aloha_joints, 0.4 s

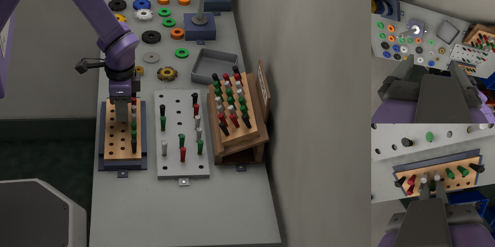R joints 150 -4 20 125 -8 -31 45, 386 -130 62, 0 -1 -100, -6 -100 1, 18. L joints 140 2 21 53 20 -108 50, 603 159 337, 0 0 -100, 0 -100 0, 94. Torso joints 686. Base. Camera 377 -1230 1082, 11 71 -69, 99 -12 3
[2.436, 0.030, 0.375, 0.927, 0.341, -1.883, 0.880, 1.00, 2.625, -0.071, 0.352, 2.190, -0.139, -0.535, 0.786, 0.19, 0.686, 0.000, 0.000, 0.000]

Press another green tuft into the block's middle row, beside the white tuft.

[2.437, 0.029, 0.375, 0.929, 0.340, -1.882, 0.881, 1.00, 2.680, -0.043, 0.362, 2.202, -0.119, -0.591, 0.793, 0.19, 0.686, 0.000, 0.000, 0.000]
